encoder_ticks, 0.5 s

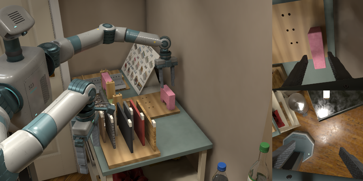R joints 109 59 -88 130 -71 98 -108, 440 -282 379, 0 0 -100, 0 -100 0, 128. L joints 82 69 -93 66 -77 75 -66, 607 635 157, 9 -18 -98, 87 49 -1, 58. Torso joints 836. Base. Camera 784 -1100 1146, -18 84 -51, 98 19 -4
3291,2720,1045,3526,1245,3157,823,128,2980,2838,993,2800,1169,2898,1294,58,836,0,0,2048

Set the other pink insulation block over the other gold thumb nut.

3291,2720,1045,3525,1245,3157,823,128,2973,2839,994,2800,1171,2886,1291,58,836,0,0,2048
